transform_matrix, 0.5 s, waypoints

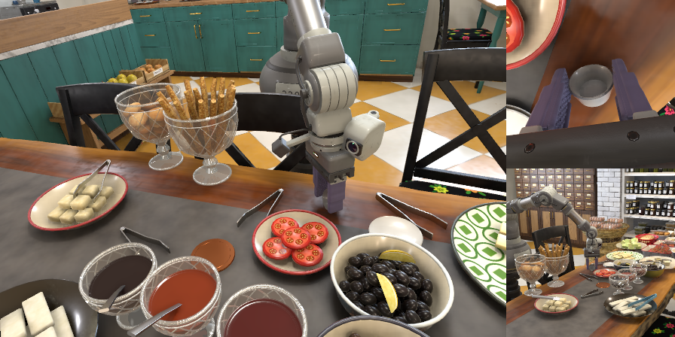R 591 162 27, -2 3 -100, -80 -60 0, 44. Camera 1101 221 427, -78 -33 -54, -34 94 -8
matrix: 0.602 -0.798 -0.023 0.591 -0.797 -0.603 0.031 0.162 -0.039 0.000 -0.999 0.027; gripper: 0.044

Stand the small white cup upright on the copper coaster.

matrix: 0.613 -0.789 0.026 0.604 -0.789 -0.614 -0.034 0.150 0.043 0.000 -0.999 0.056; gripper: 0.043
